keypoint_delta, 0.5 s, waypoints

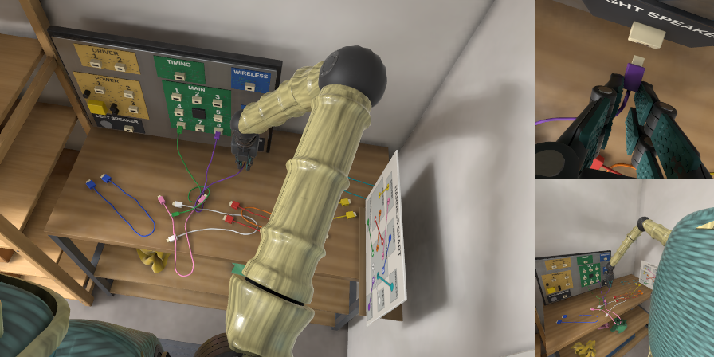R 12 1113 739, 2 99 12, 99 0 -13, 15. Camera 1954, 7 85 52, 100 -8 0

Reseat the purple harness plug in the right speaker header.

R467448453512500499483500502
